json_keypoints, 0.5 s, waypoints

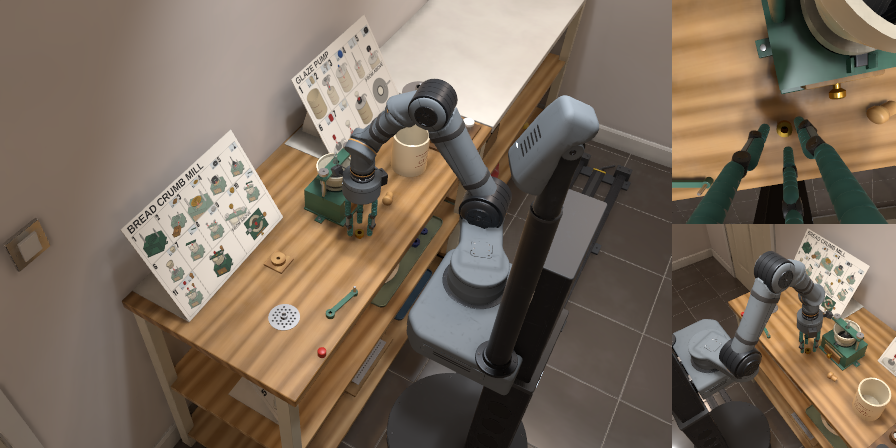R 431 -111 42, 0 0 -100, 51 -86 0, 46. Base. Camera -157 994 1423, 35 -58 -74, -86 -52 0
{"arm": {"points": [430.4, -110.7, 162.4, 414.1, -82.7, 42.3, 447.5, -139.1, 42.5]}, "base": [0.0, 0.0, 0.000]}

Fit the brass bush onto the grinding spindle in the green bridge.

{"arm": {"points": [431.0, -111.3, 142.9, 414.9, -83.3, 22.8, 448.2, -139.7, 23.0]}, "base": [0.0, -0.2, 0.000]}
